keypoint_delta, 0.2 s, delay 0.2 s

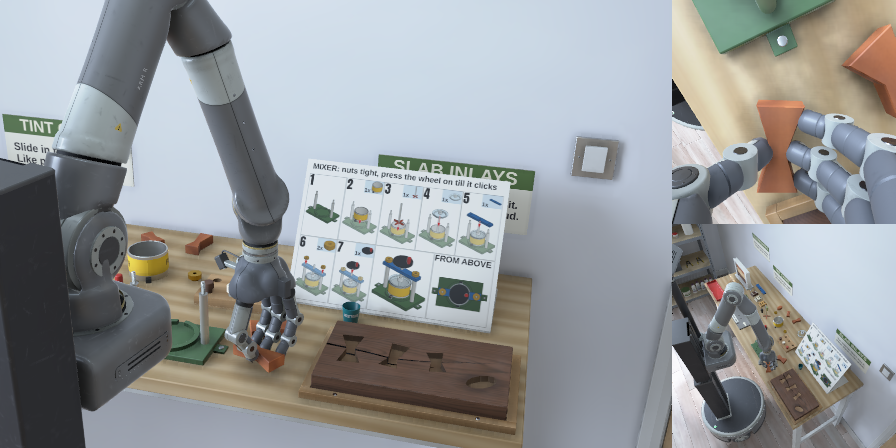R -109 783 1250, 0 100 0, 65 0 76, 10, tips 0 -22 175, 30 20 178, 0 11 177, -30 20 177. Base. Camera 833, 1 40 92, 100 -3 0

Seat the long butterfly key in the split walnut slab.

R567443505504499514501499484t500512496i500493498m500494498r500493498 B500500500
